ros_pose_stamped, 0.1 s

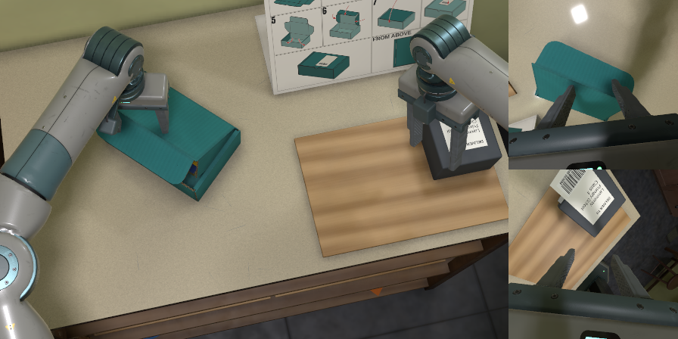R 597 -420 162, -34 -11 -94, -79 -51 34, 74. L 764 84 161, 0 0 -100, 25 97 0, 74. Base. Camera 255 -6 1324, 31 -7 -95, -22 -97 0
right_pose: {position: {x: 0.5973, y: -0.4199, z: 0.1621}, orientation: {x: 0.860, y: -0.478, z: -0.123, w: 0.131}}
right_gripper: {position: 0.0743}
left_pose: {position: {x: 0.7635, y: 0.0838, z: 0.1606}, orientation: {x: -0.124, y: -0.992, z: 0.000, w: 0.002}}
left_gripper: {position: 0.0745}
base: {forward: 0.0000, left: 0.0000, turn_left: 0.000}

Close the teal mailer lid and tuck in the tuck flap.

right_pose: {position: {x: 0.5935, y: -0.4708, z: 0.1624}, orientation: {x: 0.753, y: -0.622, z: -0.160, w: 0.147}}
left_pose: {position: {x: 0.7654, y: 0.0837, z: 0.1604}, orientation: {x: -0.134, y: -0.991, z: -0.003, w: -0.001}}
base: {forward: 0.0000, left: -0.0001, turn_left: 0.000}
